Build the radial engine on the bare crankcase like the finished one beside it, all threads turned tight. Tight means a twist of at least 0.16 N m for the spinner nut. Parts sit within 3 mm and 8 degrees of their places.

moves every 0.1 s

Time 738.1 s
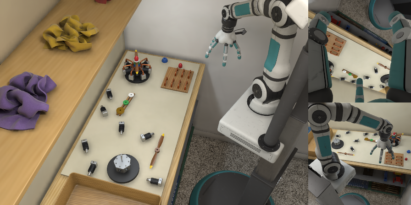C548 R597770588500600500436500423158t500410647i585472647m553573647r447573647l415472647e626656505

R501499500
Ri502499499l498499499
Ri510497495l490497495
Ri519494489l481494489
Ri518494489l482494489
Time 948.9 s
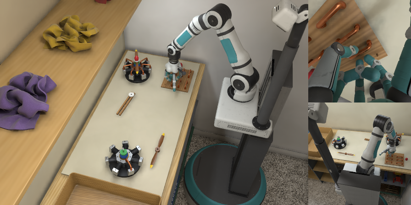C548 R534855626500600500404500527020t500482646i610464630m510515647r489515647l520507593e582711585

R501507500
R501503500
R501501500
hold
hold
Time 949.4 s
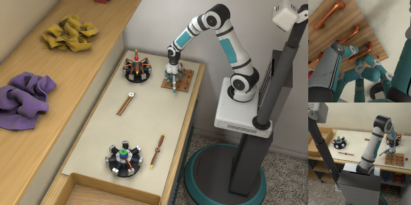C548 R534856626500600500404500527020t500482646i610464630m510515647r489515647l520507593e581713586

hold
Rt500508501m496494500r504494500
hold
Rt500507500m496494500r504494500
hold
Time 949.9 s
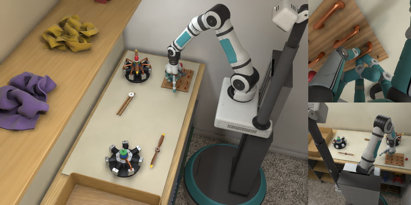C548 R534856626500600500404500527009t500488648i610464630m507511647r492511647l520507593e581713586

Rt500503498m498495499r503496499
Rt500504497m497494498r505494498
Rt500506496m496492496r506493496
Rt500507496m495492495r507492496
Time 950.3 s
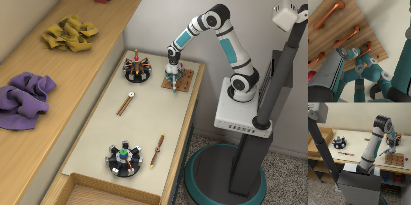C548 R534856626500600500404500527006t500488647i610464630m507509648r494509648l520507593e581713586

Rt500509495m494492494r507492494
Rt500511495m494493494r506493494
hold
hold
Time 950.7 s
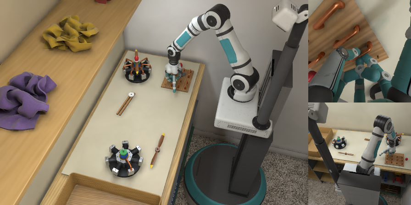C548 R534856626500600500404500527005t500489647i610464630m507508647r494508647l520507593e581713586

R501494500
R501487499
R500477496500499500500
R498468492500498500500
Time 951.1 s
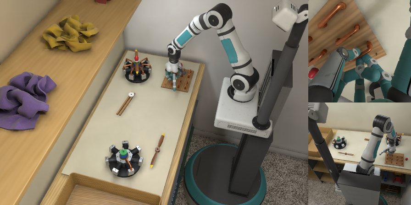C548 R534851625500600500404500527006t500489647i610464630m507509647r494509647l520507593e584710583

R494463482500494501500
R490464471500491501500
R487473460500488501500
R484483452499485501500
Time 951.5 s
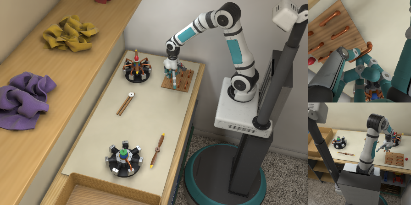C548 R531838616499600501401499517006t500489647i610464630m507509647r494509647l520507593e591703572

R483491449499484501500
R483496449500484501500
R483499449500484501500
R483500449499484501500
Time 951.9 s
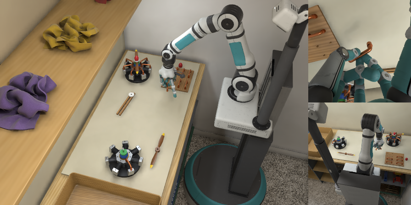C548 R522835591497600501401498490006t500489647i610464630m507509647r494509647l520507593e591701563

R483499449499484502500
R483499449500484502500
R484499449500484502500
R484499449500484502500
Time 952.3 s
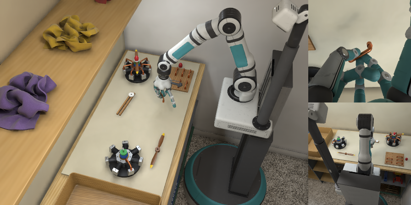C548 R515835571496600500405496469006t500489647i610464630m507509647r494509647l520507593e589701556

R483499449500484502500
R483499449500484501500
R483499450500484501500
R483499450500484502500
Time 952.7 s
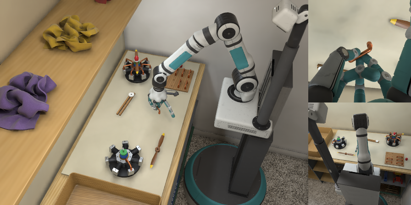C548 R508835548494600500415495447006t500489647i610464630m507509647r494509647l520507593e585702549

R484499450500483502500
R484499450500484502500
R483499449500484502500
R483499449500484501500
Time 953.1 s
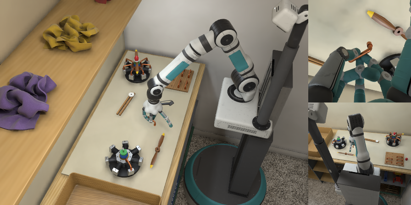C548 R499835523491600500433494426006t500489647i610464630m507509647r494509647l520507593e580706541

R483499450501484501500
R483499450501484502500
R484499449501484502500
R484499449501484502500
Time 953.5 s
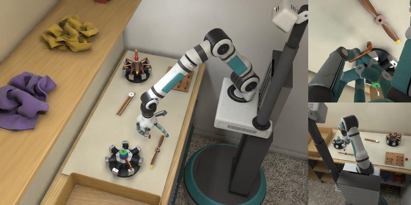C548 R491835500490600500453495412006t500489647i610464630m507509647r494509647l520507593e574711531

R483499450501484502500
R484499451501484502500
R486499455500486502500
R488499462500488501500
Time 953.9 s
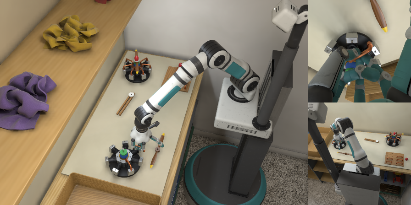C548 R485835481488599499472496404006t500489647i610464630m507509647r494509647l520507593e568719521

R492499474500492501500
R496499485500495501500
R499498494
hold
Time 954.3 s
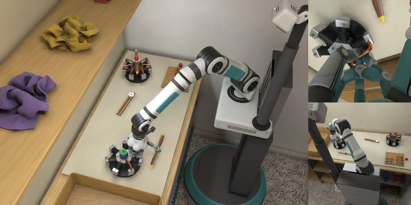C548 R481835470487599499483497401006t500489647i610464630m507509647r494509647l520507593e566723517

hold
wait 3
R502498501
hold
R501498501
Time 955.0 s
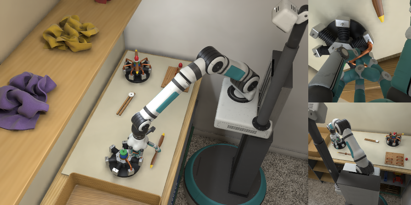C548 R481835470487599498483496401006t500489647i610464630m507509647r494509647l520507593e566723517

hold
hold
R502502502501501501500
R502504502
R501504501
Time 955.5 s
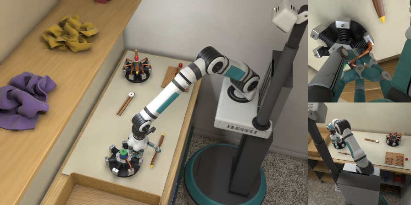C548 R482836471487599500482497402006t500489647i610464630m507509647r494509647l520507593e566723517

R501503501
R501503501
R501502501500501500500
R500501500
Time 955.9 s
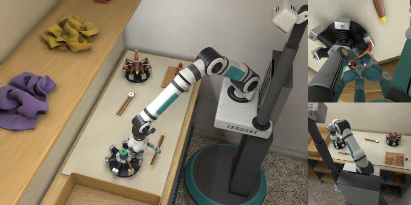C548 R481838471487599500482497402006t500489647i610464630m507509647r494509647l520507593e565724517

R500501500
R500501501500500499500
R500500501499500497500
R500501501499500495500
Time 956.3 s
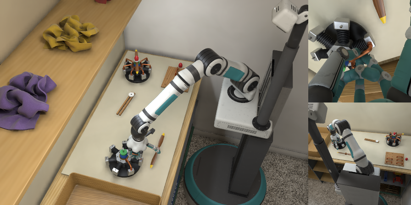C548 R481839471489599499481497402006t500489647i610464630m507509647r494509647l520507593e564725516

R500501501499500495500
R499502501499500495500
R499502501499500495500
hold
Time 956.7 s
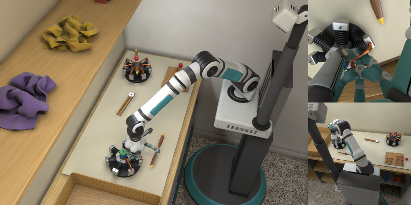C548 R480840471497600498481498402006t500489647i610464630m507509647r494509647l520507593e561729516

hold
hold
Rt500495500i501500499m504505500r496505500
Rt500490499i502500499m504506500r496506500
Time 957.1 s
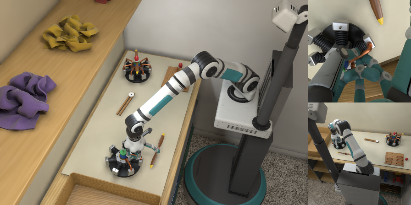C548 R480840471497600498481498402007t500489647i610464630m507509647r494510647l520507593e561729516

Rt500490499m504506500r496506500
Rt500490499i501500499m504505500r496506500
Rt500498500m501502500r498502500
Rt500502501r499500500
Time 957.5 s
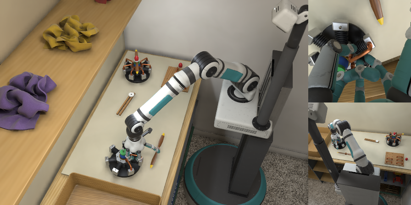C548 R480840471497600498481498402024t500478646i611464630m512515647r489516647l520507593e561729516

Rt500504501m499499500
hold
hold
hold
R502492501
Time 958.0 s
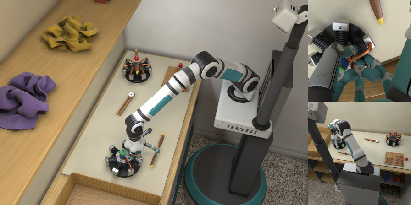C548 R480840471497600498481498402021t500481647i610464630m511515646r489515647l520507593e561729516

R502485503
R505475510500503500500
R509470519500506500500
R516474533500510500500
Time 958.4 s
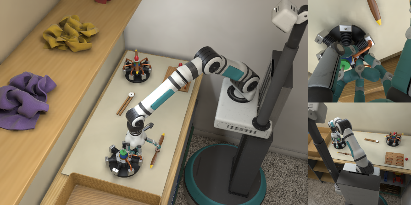C548 R481833474497600498478498402021t500481647i610464630m511515646r489515647l520507593e565723520

R521484545500514499500
R524493553500516499500
R525497556500517499500
R526499557500518499500
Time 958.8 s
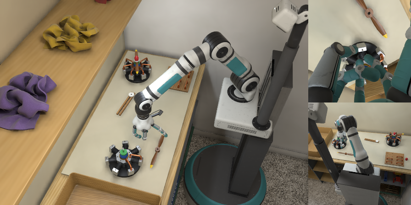C548 R491827497497600498455497411021t500481647i610464630m511514646r489515647l520507593e574711531

R525499556500518499500
R525499556500518499500
R526498557500518499500
R526498557501517499500
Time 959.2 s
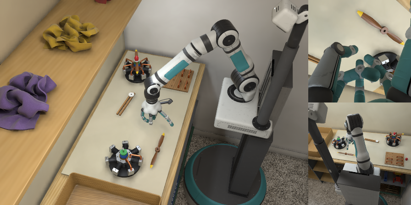C548 R502827521498600498433497426021t500481647i610464630m511514646r489515647l520507593e583704541

R526499556501517499500
R526499556501518499500
R525499556500518499500
R525499556500517500500
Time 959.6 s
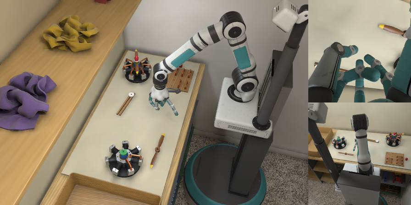C548 R512827546499600498416498447021t500481647i610464630m511514646r489515647l520507593e592700550

R526499557501517500500
R526499557501518499500
R525500556501518499500
R525500556501518499500
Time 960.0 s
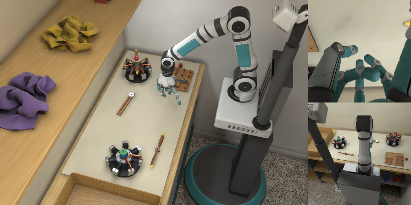C548 R523827570499600499404498471021t500481647i610464630m511514646r489515647l520507593e599697555

R526499557501518499500
R526500557501518499500
R525503557501517499500
R525512557501517499500
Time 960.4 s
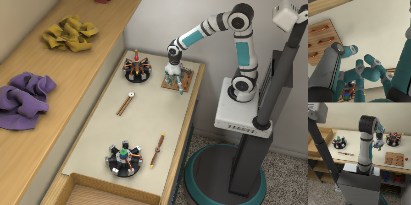C548 R533828595499600499400499497021t500481647i610464630m511514646r489515647l520507593e602697561

R524522557501517500500
R523533553501516500500
R520538547501515499500
R514531534501511499500
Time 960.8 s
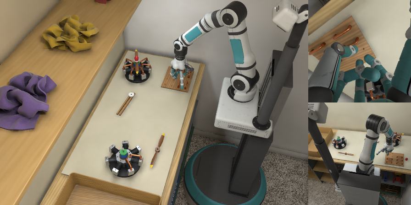C548 R543841617500600499402500522021t500481647i610464630m511514646r489515647l520507593e595702574

R509520521501506500500
R504509509
R502502502
hold
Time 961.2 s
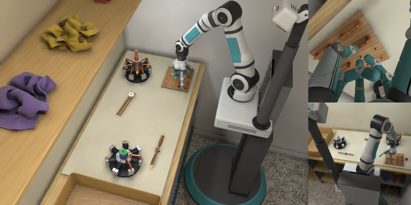C548 R545846623500600499404500527021t500481647i610464630m511514646r489515647l520507593e592704579

hold
hold
hold
R500500500
R500500499
